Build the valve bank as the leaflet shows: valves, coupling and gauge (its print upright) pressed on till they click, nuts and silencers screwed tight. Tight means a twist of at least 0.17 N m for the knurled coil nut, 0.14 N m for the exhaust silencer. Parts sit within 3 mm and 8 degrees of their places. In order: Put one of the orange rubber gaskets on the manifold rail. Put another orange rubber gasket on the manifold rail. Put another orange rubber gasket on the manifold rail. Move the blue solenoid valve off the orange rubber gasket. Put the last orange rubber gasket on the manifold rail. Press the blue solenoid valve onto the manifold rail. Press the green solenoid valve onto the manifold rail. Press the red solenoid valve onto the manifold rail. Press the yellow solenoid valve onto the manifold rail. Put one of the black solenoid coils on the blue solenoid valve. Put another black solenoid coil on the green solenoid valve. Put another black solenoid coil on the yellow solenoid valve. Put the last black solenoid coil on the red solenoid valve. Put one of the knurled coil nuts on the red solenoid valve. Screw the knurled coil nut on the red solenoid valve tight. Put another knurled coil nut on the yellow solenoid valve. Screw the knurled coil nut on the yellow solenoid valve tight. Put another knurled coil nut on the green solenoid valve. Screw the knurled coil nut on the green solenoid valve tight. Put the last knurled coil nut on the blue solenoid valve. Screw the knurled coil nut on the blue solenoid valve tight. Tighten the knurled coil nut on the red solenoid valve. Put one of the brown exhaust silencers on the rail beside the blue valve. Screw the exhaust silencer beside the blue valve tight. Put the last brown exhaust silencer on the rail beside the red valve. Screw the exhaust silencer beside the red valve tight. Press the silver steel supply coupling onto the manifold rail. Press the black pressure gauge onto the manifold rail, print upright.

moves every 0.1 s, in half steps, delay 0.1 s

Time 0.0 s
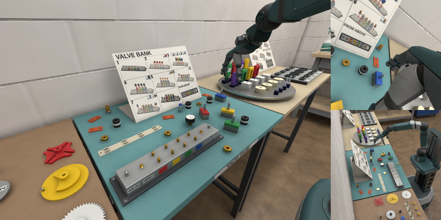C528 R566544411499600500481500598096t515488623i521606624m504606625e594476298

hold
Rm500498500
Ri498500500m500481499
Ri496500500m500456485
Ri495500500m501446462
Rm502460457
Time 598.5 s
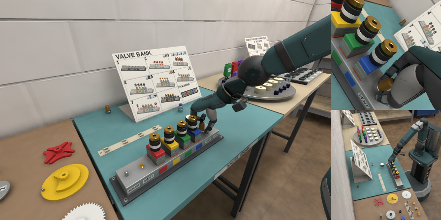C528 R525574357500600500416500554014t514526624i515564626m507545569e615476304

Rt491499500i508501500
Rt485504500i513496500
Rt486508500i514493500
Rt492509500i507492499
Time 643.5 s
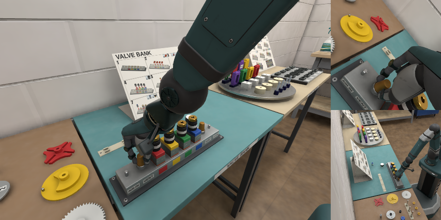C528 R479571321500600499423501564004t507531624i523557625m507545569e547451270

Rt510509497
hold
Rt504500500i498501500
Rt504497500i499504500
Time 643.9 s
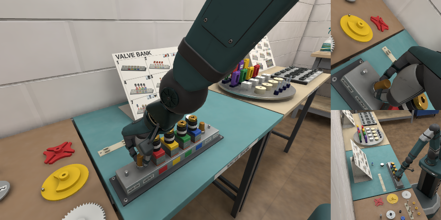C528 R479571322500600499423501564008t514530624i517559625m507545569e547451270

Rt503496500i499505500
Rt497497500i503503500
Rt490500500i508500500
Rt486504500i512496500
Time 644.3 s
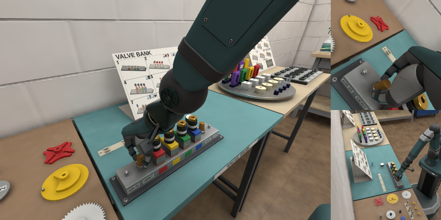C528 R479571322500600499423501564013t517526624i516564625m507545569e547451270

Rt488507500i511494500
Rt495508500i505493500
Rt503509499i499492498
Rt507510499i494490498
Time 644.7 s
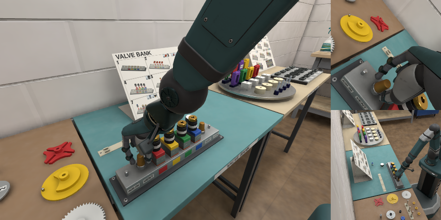C528 R479571322500600499423501564005t502532624i530558625m507545569e547451270

Rt509507499i495493498
hold
Ri497495498
Rt509506499i496496498
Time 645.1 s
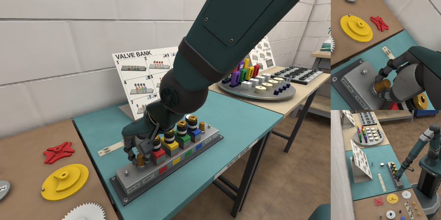C528 R479571321500600499423501564001t505534624i526554625m507545569e547451270

Rt510506498i495496497
Rt511507498i494495497
Rt511508497i495494497
Rt511509497i496493497
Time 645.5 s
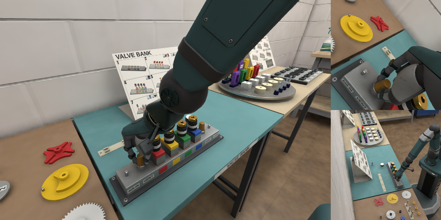C528 R479571322500600499423501564006t509531624i520558625m507545569e547451270

hold
Rt505501500i498501500
Rt503498500i498503500
Rt503496500i499505500
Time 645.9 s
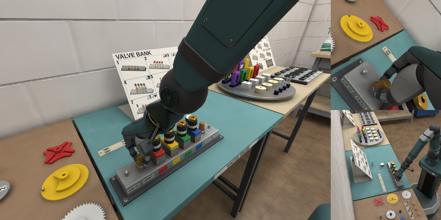C528 R479571322500600499423501564009t516529624i516560625m507545569e547451270

Rt499497500i501504500
Rt493499500i507502500
Rt487503500i511497500
Rt486506500i512494500
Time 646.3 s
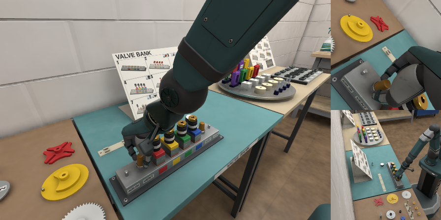C528 R479571322500600499423501564014t515526624i518564625m507545569e547451270

Rt492507500i507493500
Rt500508499i501492499
Rt506510499i496491498
Rt508510498i495491497
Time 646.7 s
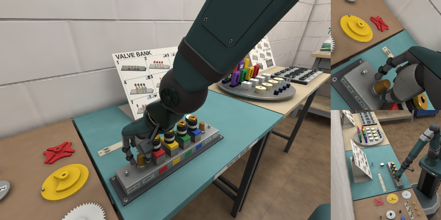C528 R479571322500600499423501564001t503534624i528555625m507545569e547451270

Rt508506499i496495498
Rt508505499i496495498
Rt509505499i496495498
Rt510506499i495495498
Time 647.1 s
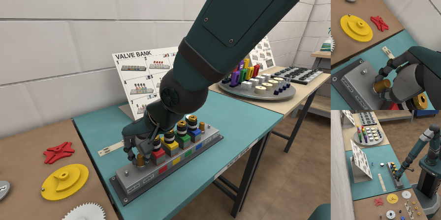C528 R479571322500600499423501564001t505533624i525555625m507545569e547451270

Rt511507498i495495497
Rt511507497i495495497
Rt510509497i495494497
Rt509510497
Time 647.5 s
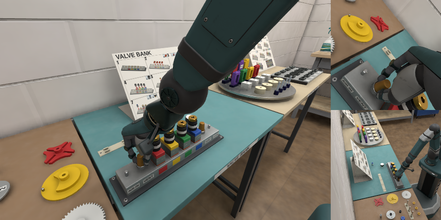C528 R479571322500600499423501564007t511530624i520558625m507545569e547451270

Rt508510498i498492498
Rt504499500i498502501
Rt503496500i499505500
hold
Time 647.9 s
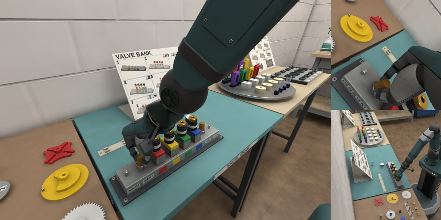C528 R479571322500600499423501564008t515529625i516560626m507545569e547451270

Rt496498500i504503500
Rt489501500i510499500
Rt486505500i513495500
Rt489507500i510493500
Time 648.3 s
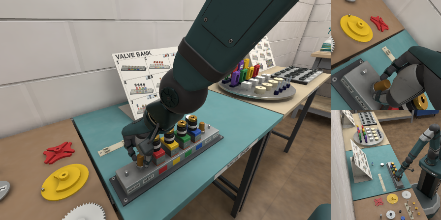C528 R479571322500600499423501564013t512526625i520564626m507545569e547451270

Rt496508499i503493499
Rt504509499i497492498
Rt508510499i495490498
Rt509506499i496494498
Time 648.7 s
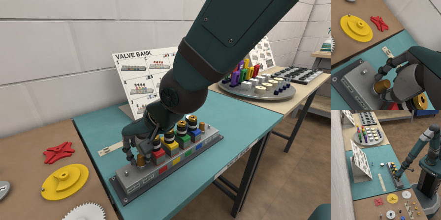C528 R479571322500600499423501564000t503534624i527554624m507545569e547451270

Ri496495498
Rt509506499
Rt509506499i495496498
Rt510506498
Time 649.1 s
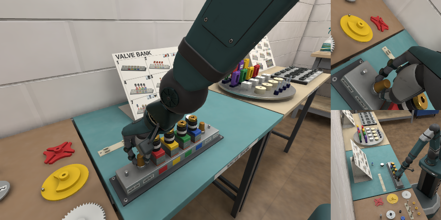C528 R479571322500600499423501564002t505533624i525555625m507545569e547451270

Rt511507498i495495497
Rt511508497i495494497
Rt510509497i495493497
Rt509510497
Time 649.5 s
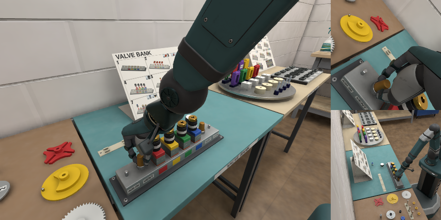C528 R479571322500600499423501564006t511530624i520558625m507545569e547451270

Rt505500500i498501500
Rt504497500i500504500
Rt502496500i499505500
Rt498497500i502503500
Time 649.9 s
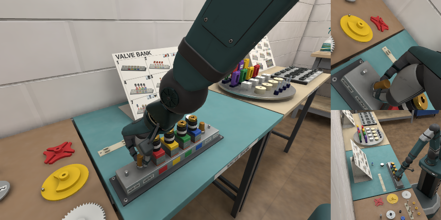C528 R479571321500600499423501564011t517528624i516562625m507545569e547451270

Rt491500500i507501500
Rt486504500i512497500
Rt487507500i512494500
Rt494507500i507493500
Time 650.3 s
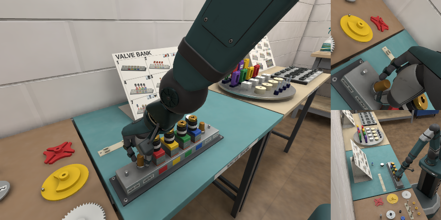C528 R479571322500600499423501564012t509527624i523563625m507545569e547451270

Rt502508499i500492499
Rt507510499i495490498
Rt507509498i494491497
Rt508506499i496495498
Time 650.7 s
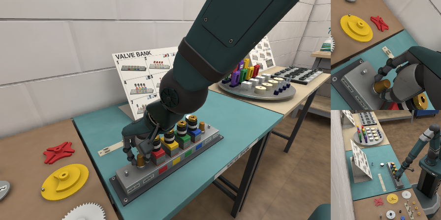C528 R479571322500600499423501564000t504534624i527554625m507545569e547451270

Ri496495498
Rt509505499i496496498
Rt510506498i495496497
Rt511507498i495495497
